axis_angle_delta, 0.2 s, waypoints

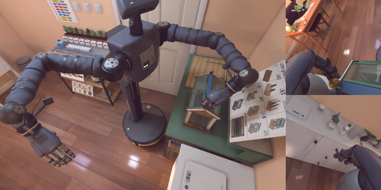R 161 -620 359, 0 0 -100, 100 0 0, 96, tips 15 -12 123, 21 106 124, 4 106 125, -13 107 122, -28 104 102. L 529 -8 284, -6 1 -100, 55 83 -2, 15, tips 15 -32 124, 23 -60 125, 6 -62 125, -10 -43 56, -22 -42 51. Base. Camera 560 -512 913, -44 43 -79, 77 64 -8

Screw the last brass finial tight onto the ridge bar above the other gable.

right position: -0.1 -0.1 0.0; rotation: 0.50 -0.63 -0.59 0.2; thumb: 0.0 0.0 0.0; index: 0.0 0.0 0.0; ring: 0.0 0.0 0.0
left position: 0.0 0.0 0.0; rotation: 0.02 0.01 -1.00 22.8; gripper: 0.1; thumb: -0.1 -1.5 -0.5; index: -0.1 0.6 -0.2; middle: 0.0 0.8 -0.3; ring: 0.0 0.0 0.0; little: 0.0 0.0 0.0
base: 0.0 0.0 0.0
